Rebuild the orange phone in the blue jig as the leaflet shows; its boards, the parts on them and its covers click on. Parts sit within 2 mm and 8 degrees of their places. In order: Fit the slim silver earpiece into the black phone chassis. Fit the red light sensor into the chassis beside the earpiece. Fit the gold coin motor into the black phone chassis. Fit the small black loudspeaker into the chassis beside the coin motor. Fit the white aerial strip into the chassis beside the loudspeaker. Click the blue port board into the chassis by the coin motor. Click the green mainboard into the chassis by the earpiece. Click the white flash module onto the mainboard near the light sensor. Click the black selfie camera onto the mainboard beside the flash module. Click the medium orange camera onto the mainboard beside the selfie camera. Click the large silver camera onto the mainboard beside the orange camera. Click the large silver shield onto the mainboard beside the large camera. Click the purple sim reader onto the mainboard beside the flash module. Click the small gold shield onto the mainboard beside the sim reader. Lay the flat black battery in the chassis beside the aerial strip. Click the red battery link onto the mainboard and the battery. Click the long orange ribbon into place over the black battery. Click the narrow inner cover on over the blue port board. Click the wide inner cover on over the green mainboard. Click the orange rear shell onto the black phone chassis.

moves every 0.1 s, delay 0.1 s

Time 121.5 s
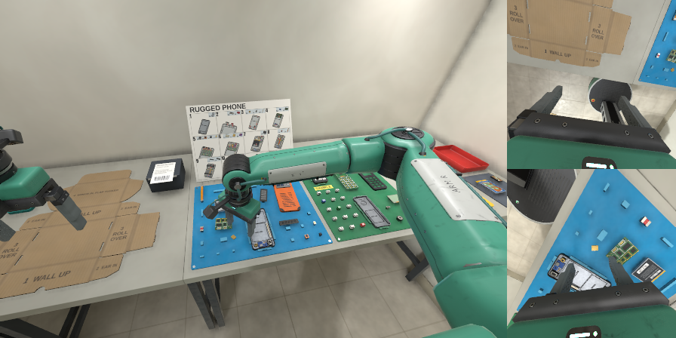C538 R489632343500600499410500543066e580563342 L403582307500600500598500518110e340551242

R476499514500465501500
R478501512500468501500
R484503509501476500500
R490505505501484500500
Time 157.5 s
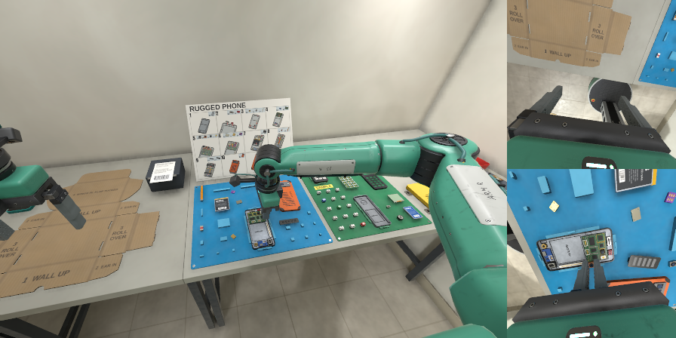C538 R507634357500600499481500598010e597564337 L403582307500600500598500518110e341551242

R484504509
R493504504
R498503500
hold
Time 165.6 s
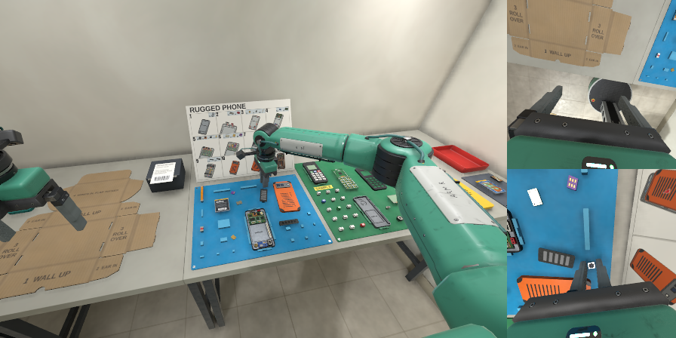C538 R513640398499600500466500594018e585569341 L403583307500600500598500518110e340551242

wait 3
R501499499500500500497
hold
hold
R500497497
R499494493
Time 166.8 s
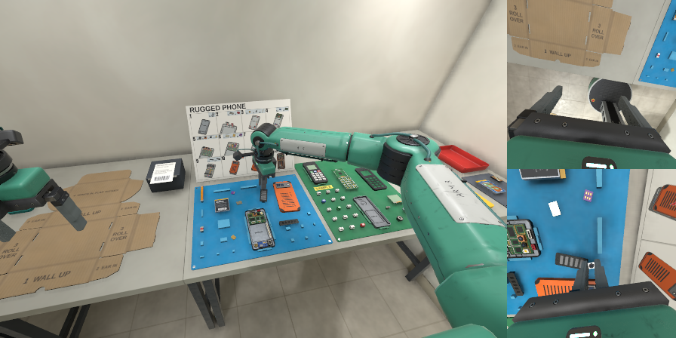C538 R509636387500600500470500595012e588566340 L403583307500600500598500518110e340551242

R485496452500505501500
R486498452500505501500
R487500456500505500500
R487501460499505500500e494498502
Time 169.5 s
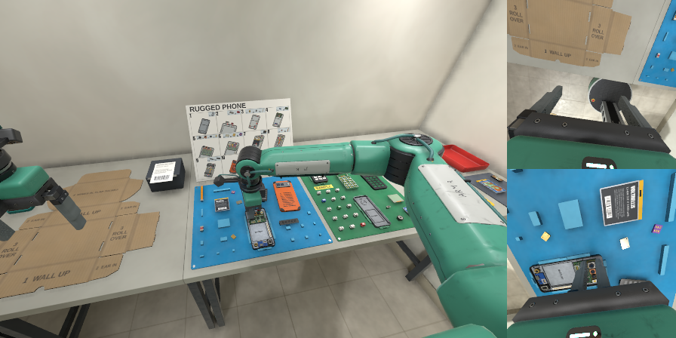C538 R499637359500600500481500598016e589566340 L403582307500600500598500518110e340551242

R501495499
R501496499500500500507
R501497500
hold
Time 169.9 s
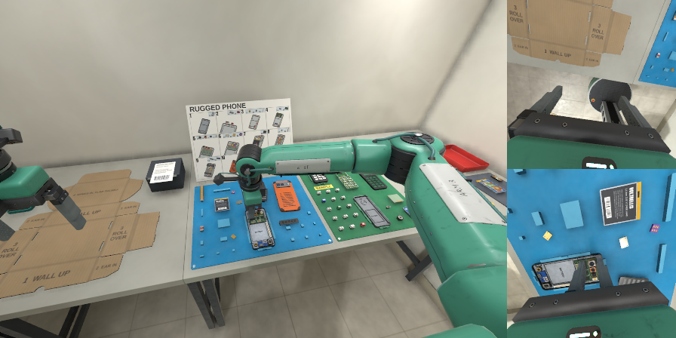C538 R499636359500600500481500598023e589566340 L403582307500600500598500518110e340551242

hold
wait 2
R501499499500500501477
hold
R501499499500500500500
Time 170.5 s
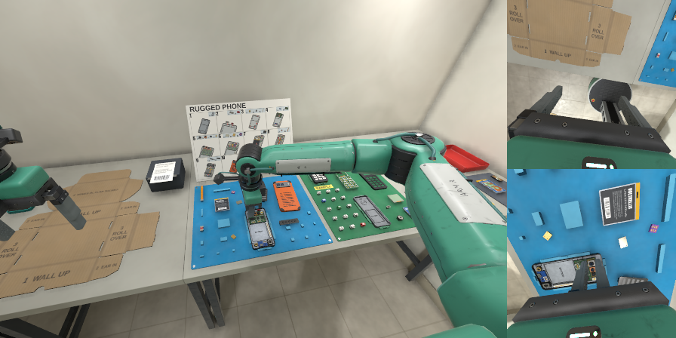C538 R499636359499600500481500598000e590566340 L403582307500600500598500518110e340551242

hold
R500500499
R500500499
R500501499
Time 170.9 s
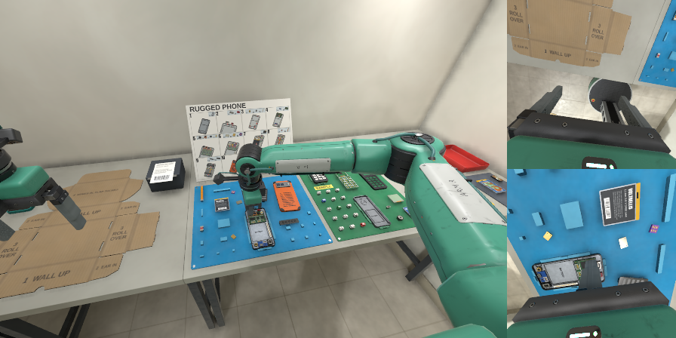C538 R499636359499600500481500598000e589566340 L403582307500600500598500518110e340551242

R500503499
R500505499
R501506499
R501508499
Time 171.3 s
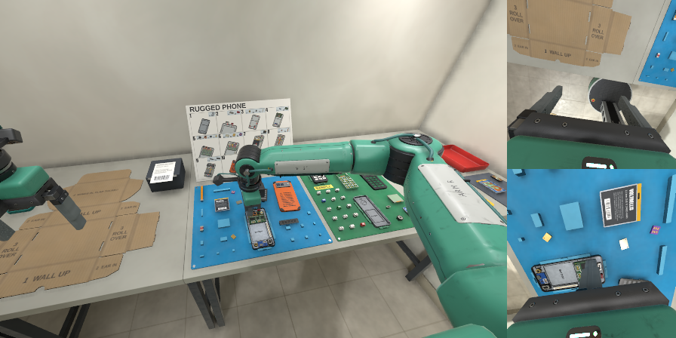C538 R498637359499600500481500598000e589566340 L403582307500600500598500518110e340551242

hold
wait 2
R501504499
R501501499
R501496499
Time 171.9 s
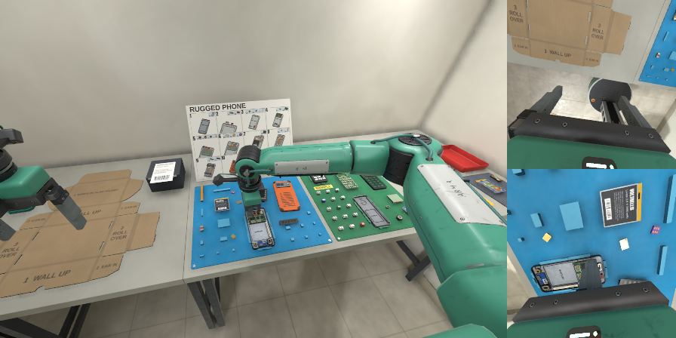C538 R498637359499600500481500598000e588566340 L403582307500600500598500518110e340551243

R501492499500500500532
R501490500500501500500
R501491500500503500500
R499495502500509501500
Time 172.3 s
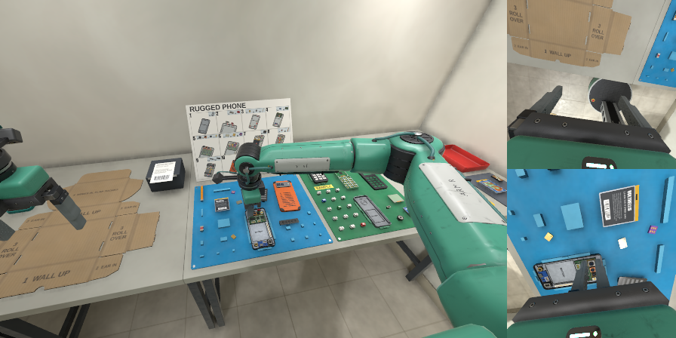C538 R498634359500600500481500598026e589565340 L403582307500600500598500518110e340551242

R497498505500516501500
R495499509500524500500
R493499512500532500500
R491499513500535500500e488499503
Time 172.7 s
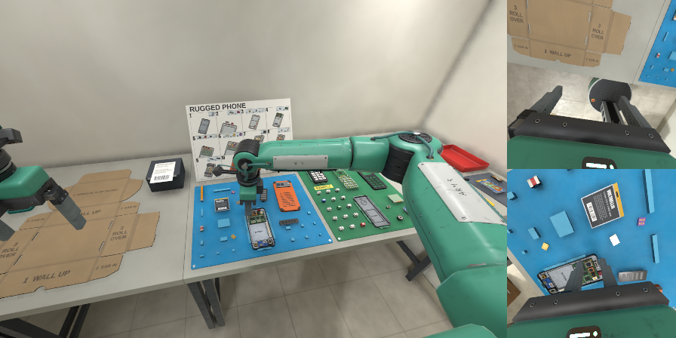C538 R496633362499600500511500599032e586566341 L403582307500600500598500518110e340551242

R492499513500536500500
R492499513500538500500
R492500513500538500500
R492500513500536500500
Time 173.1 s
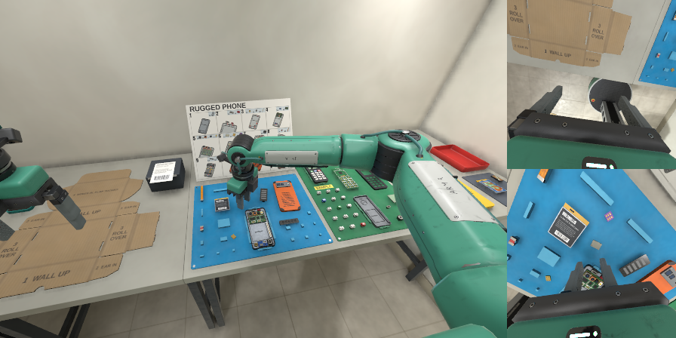C538 R493633368499600499563501578032e581566342 L403582307500600500598500518110e341551242

R492501512500533501500
R494504510500527501500
R496506506500519500500
R499506503501510500500
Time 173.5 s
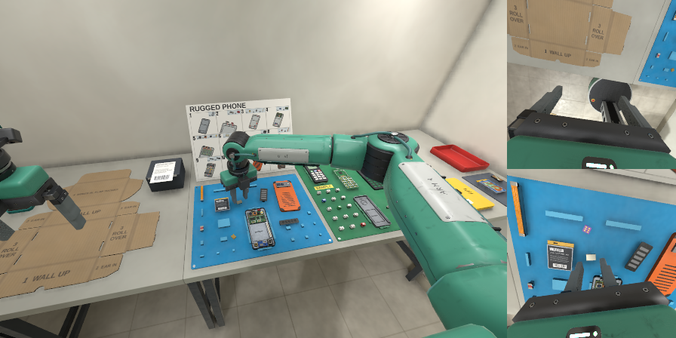C538 R490634373499600499589501546032e577567343 L403582307500600500598500518110e341551242

R501505501501504500500
hold
R501500499
hold
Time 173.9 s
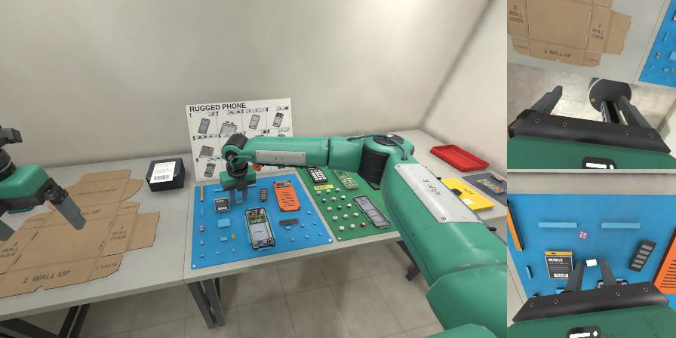C538 R489637374499600500593501537032e576568343 L403582307500600500598500518110e341551242

hold
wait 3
R501500499500500500493
R502501499
R502503499
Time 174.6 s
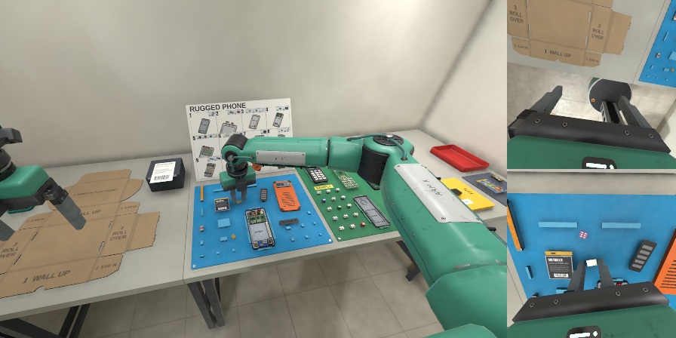C538 R489637374499600500593501537025e576568343 L403582307500600500598500518110e341551242

R501504499
R501504499
R501502500
hold
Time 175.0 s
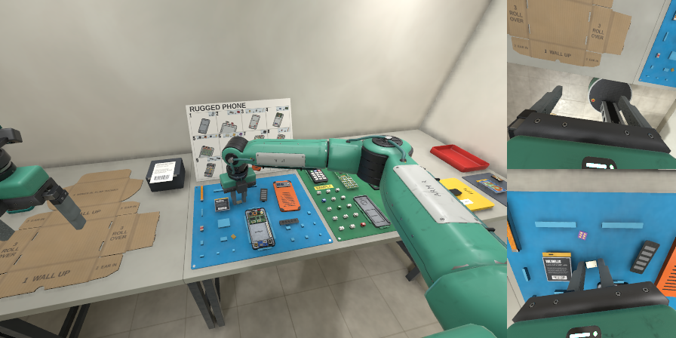C538 R489639374499600500593501537025e576569343 L403582307500600500598500518110e341551242

R501500499
R501500498500500500492
R501499499
hold
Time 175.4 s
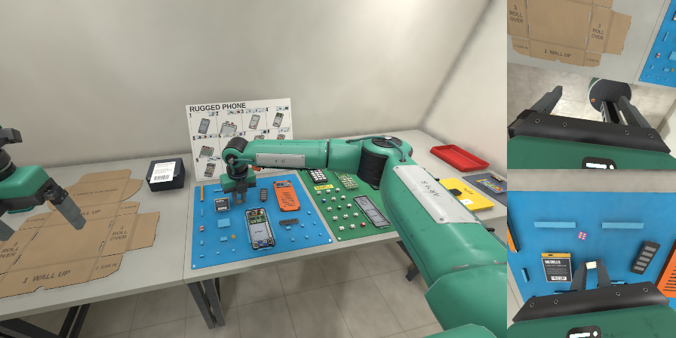C538 R489639374500600500593501537019e576569343 L403582307500600500598500518110e341551242

hold
R501499499500500500497
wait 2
R502496498
R503493496500501500500
R508490488500503500500
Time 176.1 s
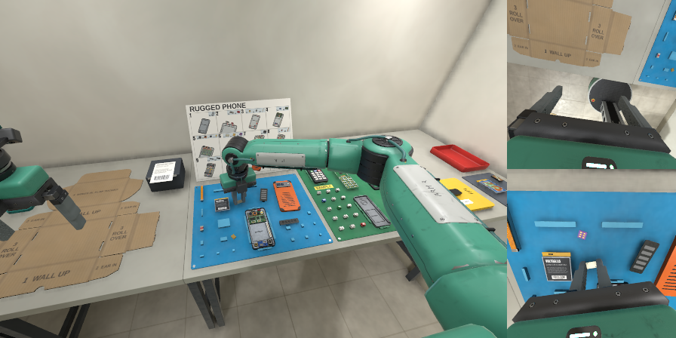C538 R489638373500600500593500537019e576569343 L403582307500600500598500518110e341551242

R514489479500506500500
R521491470500509500500
R524495465500510500500
R521500468500509500500e524499494
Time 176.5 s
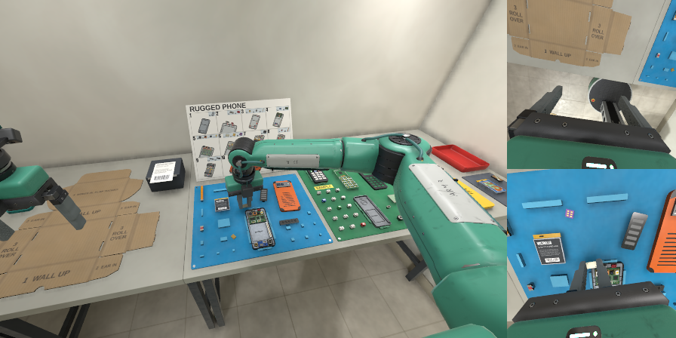C538 R496634363500600500596500527019e584567341 L403582307500600500598500518110e341551242

R516504476500507500500e514498496
R509505487e506501498
R503503495
hold
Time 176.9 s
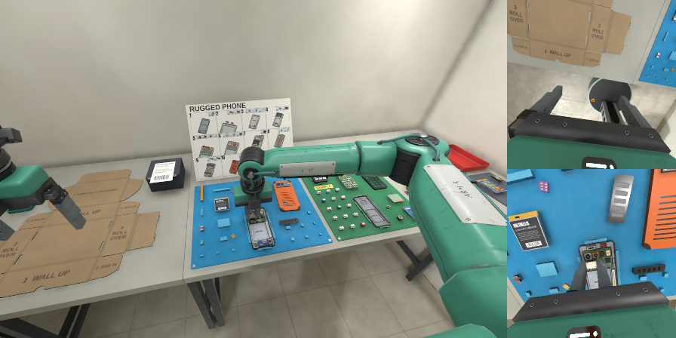C538 R501636355500600500598500519019e591567339 L403582307500600500598500518110e340551242

R501500499
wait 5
R501500499
R501501499
R501502499
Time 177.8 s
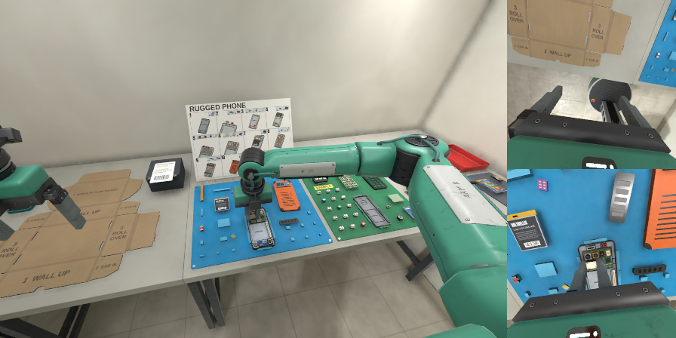C538 R501636355500600500598500519019e592567339 L403582307500600500598500518110e340551242

R501502499
hold
R501500500500501500504
hold
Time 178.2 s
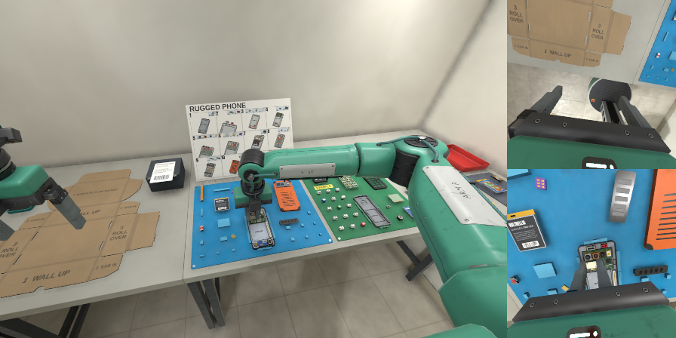C538 R501637355500600500598500519023e591567339 L403582307500600500598500518110e340551242

R500499499500500500500
hold
R501499499
R501498499
R501497499
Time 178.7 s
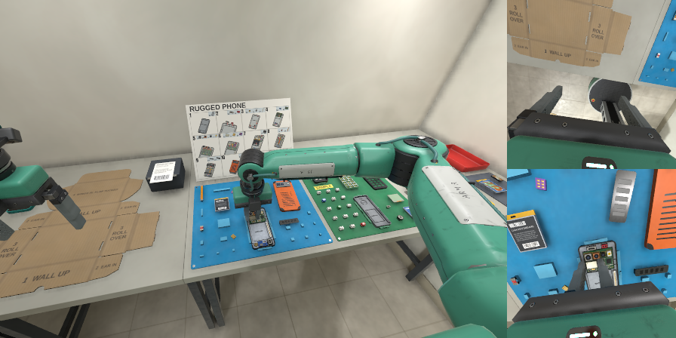C538 R501637355500600500598500519023e591567339 L403582307500600500598500518110e341551242

R501496499
R501496499500500500507
R501497500
R501498500
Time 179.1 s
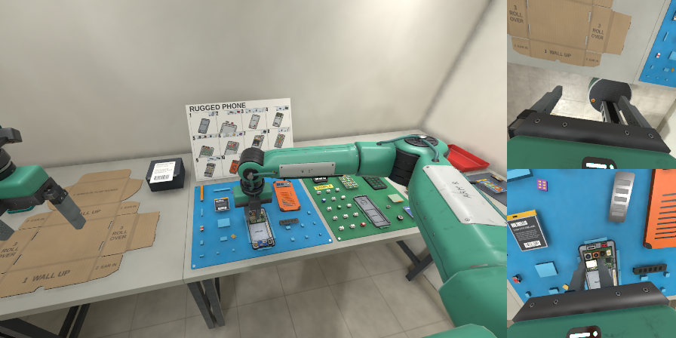C538 R501636355500600500598500519030e591567339 L403582307500600500598500518110e340551242

hold
R501499499
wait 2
R501499499500500500470
hold
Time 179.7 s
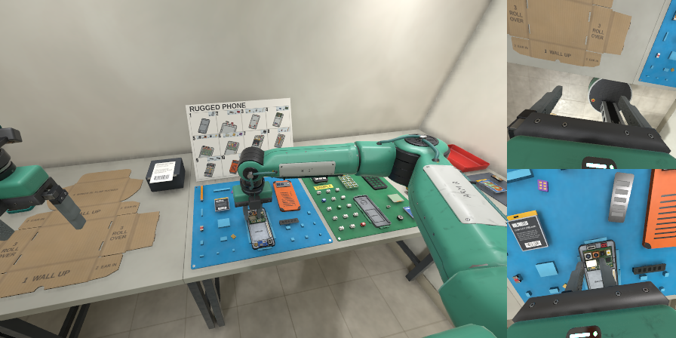C538 R501636355500600500598500519030e591567339 L403582307500600500598500518110e340551242

hold
hold
R501500499
R502501498
R502503497
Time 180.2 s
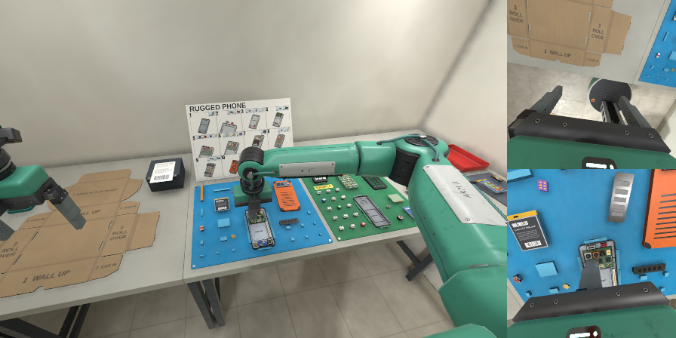C538 R501636355500600500598500519000e591567339 L403582307500600500598500518110e340551242

R501505498
R501506499
R501508499
R501509499
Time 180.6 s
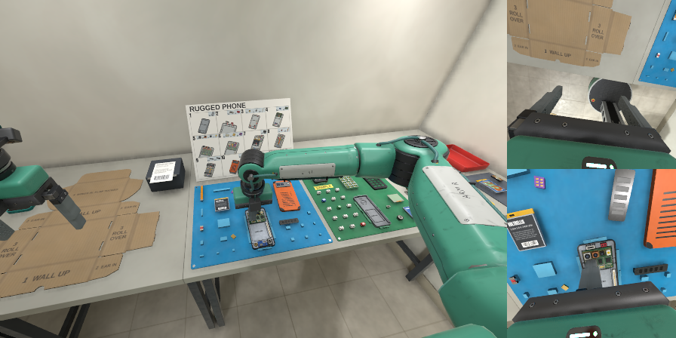C538 R501637355500600500598500519000e591568339 L403582307500600500598500518110e340551243

R501510499
hold
hold
R501507499
R501503499
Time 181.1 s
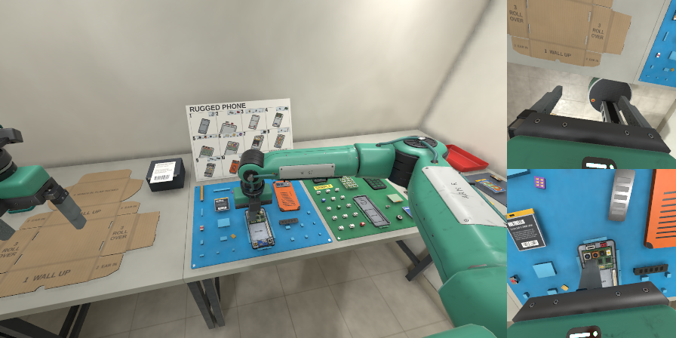C538 R501637355500600500598500519000e591568340 L403582307500600500598500518110e340551243

R501498499
R501492499500500500525
R501487499
R501487499500499500500
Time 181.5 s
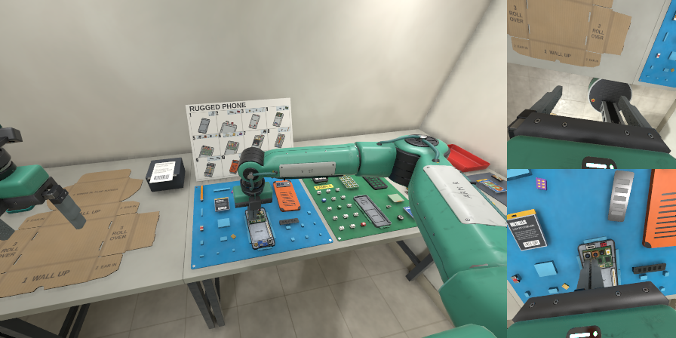C538 R501634354500600500598500519024e592566339 L403582307500600500598500518110e341551242

R499492503500495500500
R495496509500490501500
R490498517500482501500
R487499523500474500500
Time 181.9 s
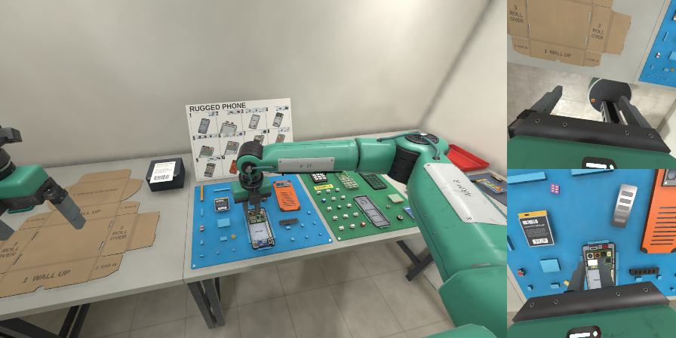C538 R499632359500600500594500534025e589565340 L403582307500600500598500518110e340551242

R484500528500468500500
R482499530501465500500
R482499532501464500500
R482499532501464501500
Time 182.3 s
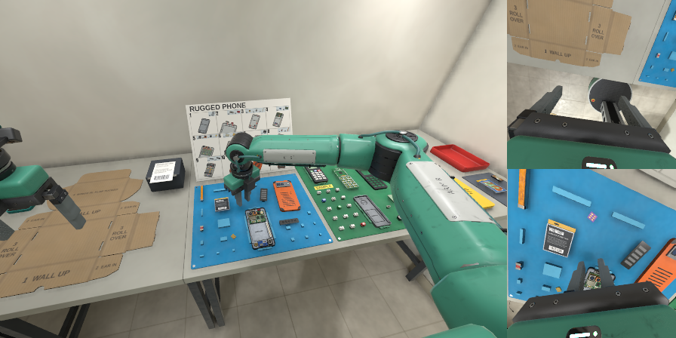C538 R492633370500600500570500571025e581566342 L403582307500600500598500518110e341551242

R482501530500465501500
R484503528500467500500
R488505522501474500500
R492507515501482501500
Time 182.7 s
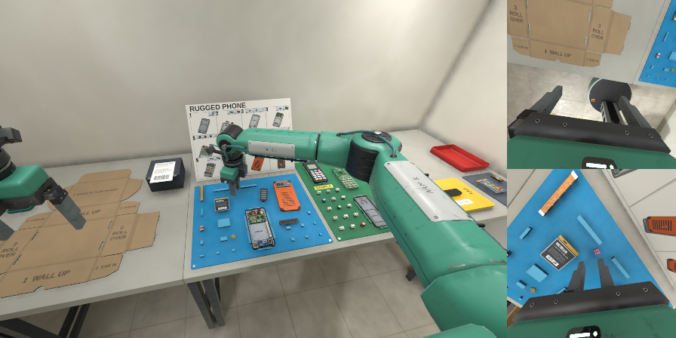C538 R485634383500600499527501596025e569567344 L403582307500600500598500518110e341551242

R496507508501490501500
R499505503501496501500
hold
R501500499500500500500
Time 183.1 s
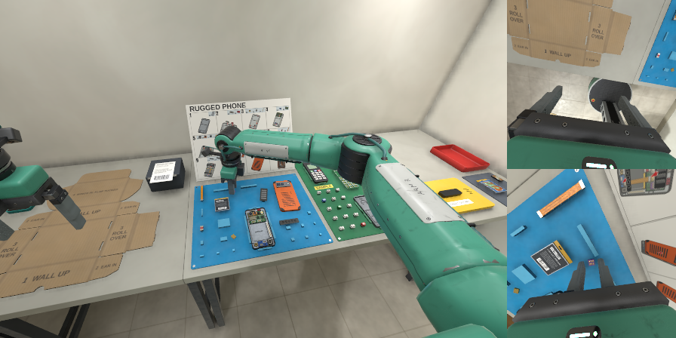C538 R483637387499600500514500599025e565568344 L403582307500600500598500518110e341551242

R501499499
hold
hold
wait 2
R501500499500500500493
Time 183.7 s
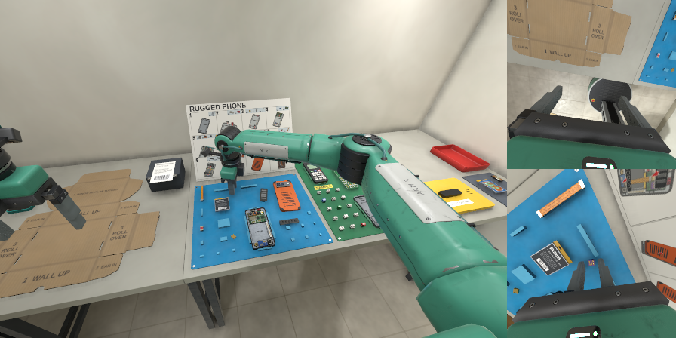C538 R483637387499600500514501599025e565569344 L403582307500600500598500518110e341551242

R501501499
R501503499
R502504500
R502503500
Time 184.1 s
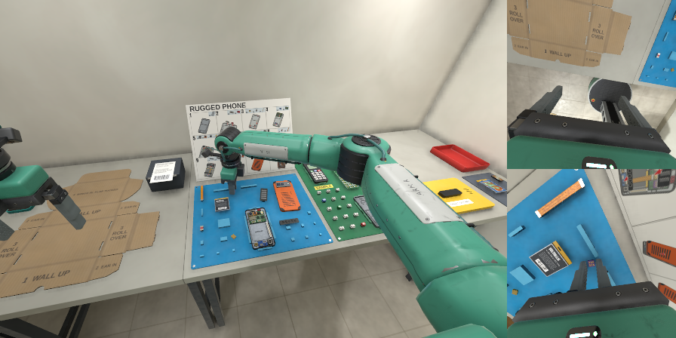C538 R483638387499600499514501599018e565569344 L403582307500600500598500518110e341551242

R501502499
hold
hold
R501499499501500500492
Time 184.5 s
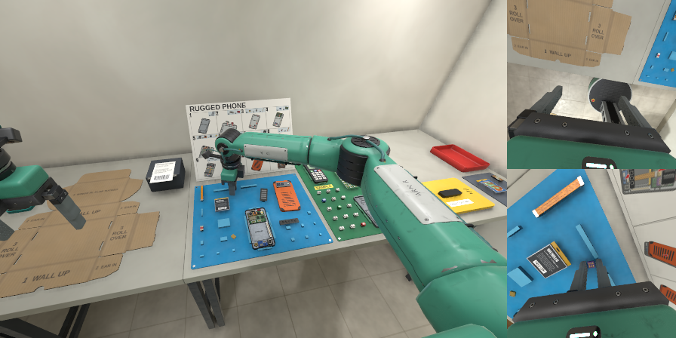C538 R483639387499600499514501599018e565570344 L403582307500600500598500518110e341551242

hold
hold
hold
R501499500500500500497
hold
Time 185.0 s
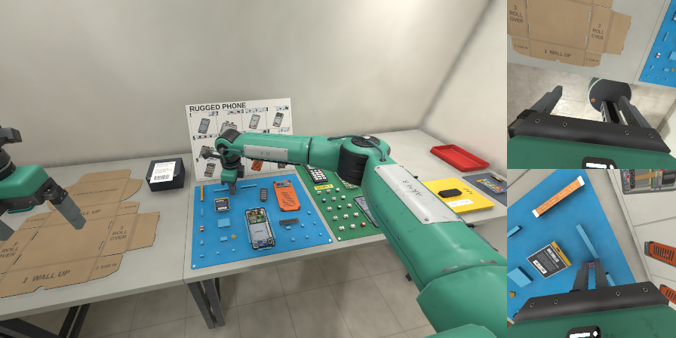C538 R483639387500600500514500599012e565570344 L403582307500600500598500518110e341551242

R501499499
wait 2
R502497498500502500500
R504494496500504500500
R509491490500510500500
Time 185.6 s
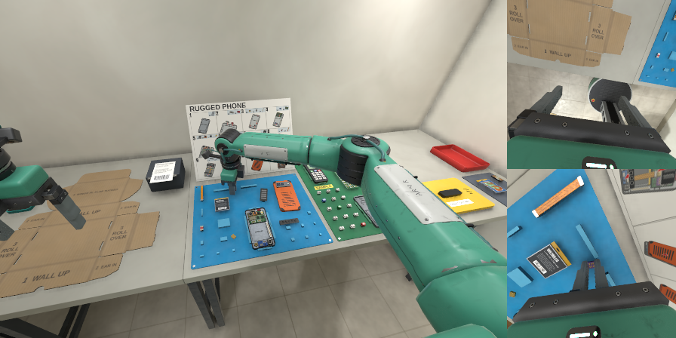C538 R483639386500600500516500599012e565569344 L403582307500600500598500518110e341551242

R515490484500517501500e518491500
R521491478500525501500e527493498
R525493473499531500500e531496496
R526496470499534500500
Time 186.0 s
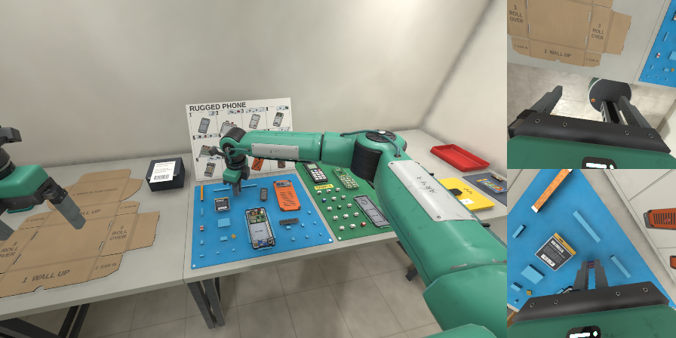C538 R490635379499600500545500589012e577566343 L403582307500600500598500518110e341551242

R527499470500535500500
R527500470500535500500
R527499470499534500500
R525500472499532500500
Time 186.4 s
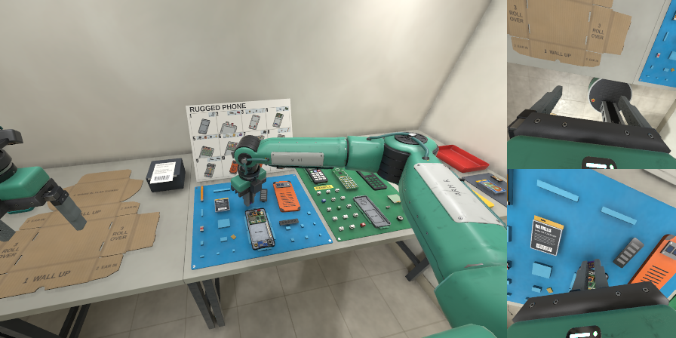C538 R501635366499600501584500555012e591566339 L403582307500600500598500518110e340551242

R522501477499528500500
R515502483499519499500
R509503489499512499500
R505504495500506500500
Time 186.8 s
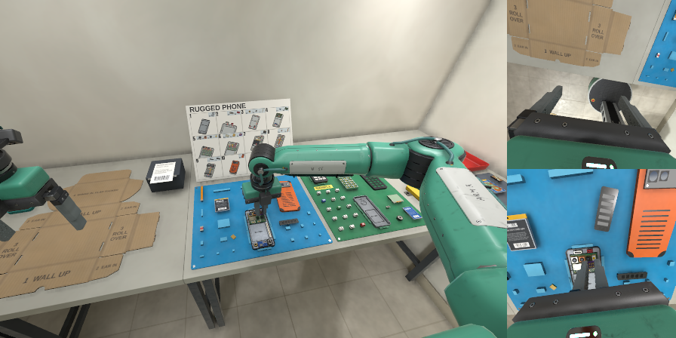C538 R508635358500600500597500524012e598567337 L403582307500600500598500518110e340551242

R502503498500502500500
hold
hold
hold
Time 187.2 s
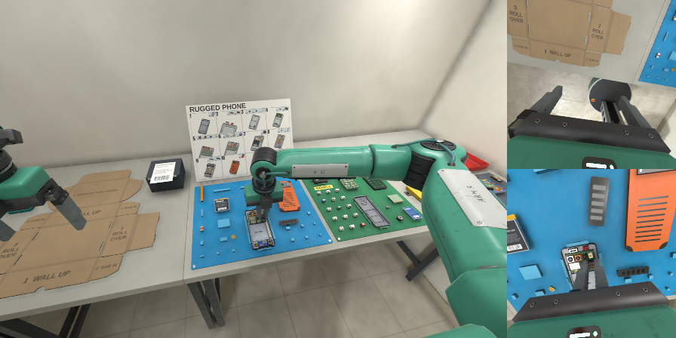C538 R509637356500600500598500518012e599568336 L403582307500600500598500518110e340551242

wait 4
R501500499
R501502500
R501502500
R501502499
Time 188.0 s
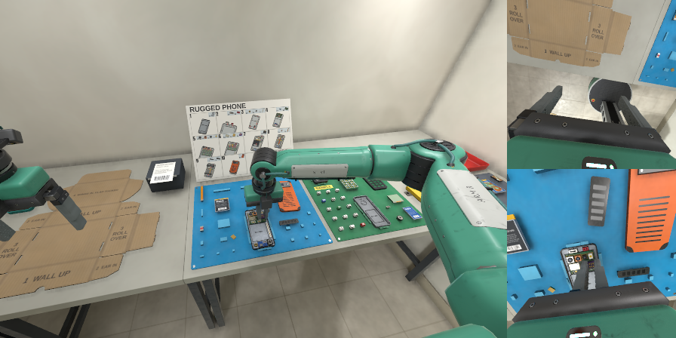C538 R509637356500600500598500519012e599568336 L403582307500600500598500518110e340551242

hold
R501500499500500500504
hold
hold
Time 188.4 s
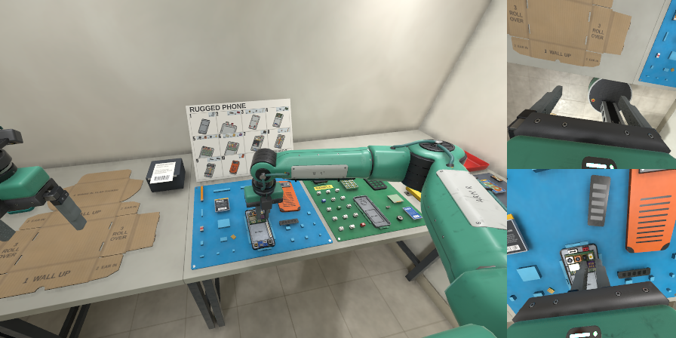C538 R509638356500600500598500519016e599568336 L403582307500600500598500518110e340551242

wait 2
R501498499
R501496499
R501495500
R501496500500500500507
hold
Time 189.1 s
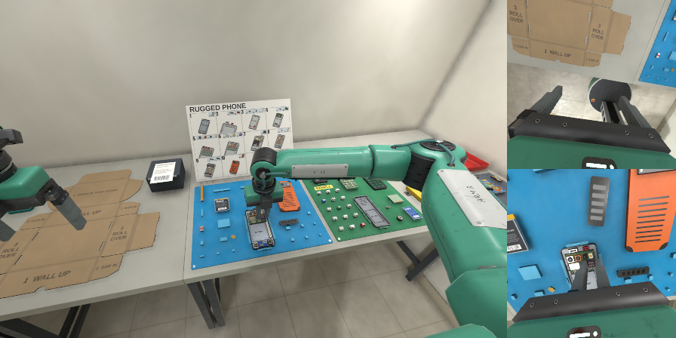C538 R509637356500600500598500519016e599568337 L403582307500600500598500518110e340551242

R500499499
hold
hold
hold
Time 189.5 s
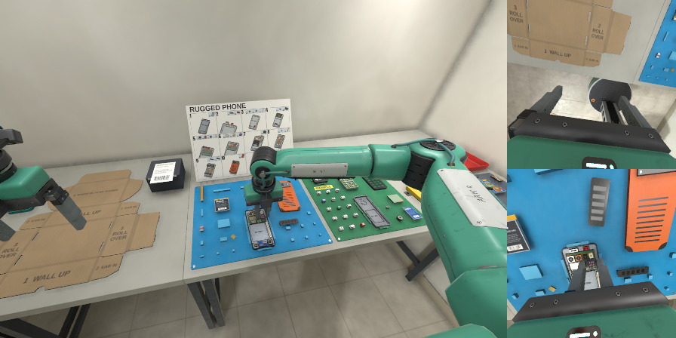C538 R509637356500600500598500519023e598568337 L403582307500600500598500518110e340551242

hold
hold
hold
R501499499500500500477
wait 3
R501500499
